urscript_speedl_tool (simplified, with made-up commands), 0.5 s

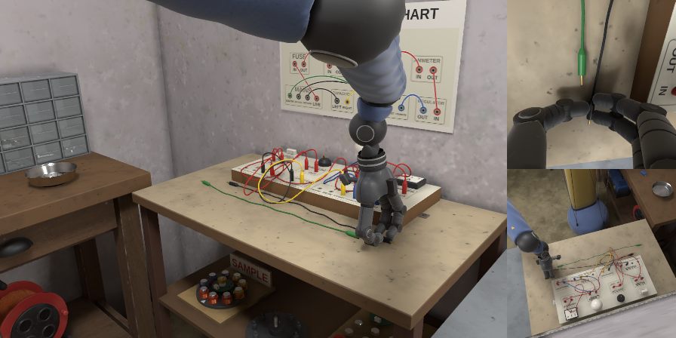R 272 484 903, 16 99 1, 71 -13 69, 4, tips 0 -15 158, 15 11 160, -15 12 160. Base. Camera 496, -1 32 95, 100 4 0

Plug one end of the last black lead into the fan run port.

speedl(in_tool([0.027, 0.009, -0.091, -0.05, 0.67, -0.09]), a=5)
rq_move(255)
set_thumb([0.000, 0.005, -0.004])
set_index([0.000, -0.006, -0.003])
set_middle([0.000, -0.004, -0.002])
set_base([0.000, 0.000, -0.002])
